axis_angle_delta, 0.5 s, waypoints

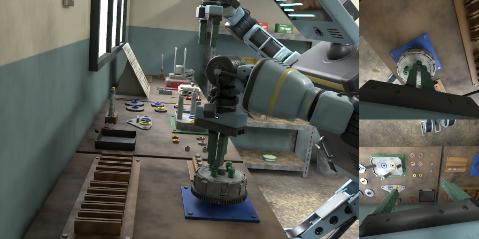R 458 -295 362, 0 0 -100, 0 100 0, 110. L 592 214 123, 1 -1 -100, 60 -80 2, 12. Base. Camera 946 1064 434, -28 -93 -24, -96 27 8

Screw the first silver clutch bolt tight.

right position: 0.0 0.0 0.0
left position: 0.0 0.0 0.0; rotation: -0.02 0.02 1.00 35.9; gripper: 2.4
base: 0.0 0.0 0.0
